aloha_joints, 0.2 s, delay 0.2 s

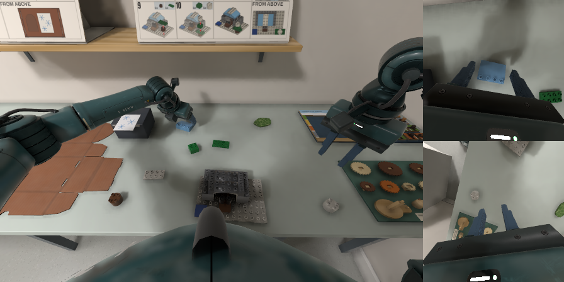R joints 108 71 -97 125 -81 95 -76, 357 -290 157, 1 -1 -100, 78 63 0, 35. L joints 76 28 -82 75 -116 61 27, 641 111 41, 46 -19 -87, -39 -92 -1, 77. Torso joints 309. Base. Head 0 46. Camera 110 0 458, 70 0 -72, 0 -100 0
[1.318, 0.482, -1.427, 1.310, -2.027, 1.067, 0.474, 0.70, 1.881, 1.248, -1.699, 2.184, -1.407, 1.656, -1.319, 0.32, 0.309, 0.000, 0.000, 0.000, 0.000, 0.799]

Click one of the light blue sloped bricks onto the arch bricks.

[1.285, 0.477, -1.439, 1.299, -2.053, 1.033, 0.481, 0.70, 1.881, 1.248, -1.699, 2.184, -1.407, 1.656, -1.319, 0.32, 0.309, 0.000, 0.000, 0.000, -0.001, 0.799]
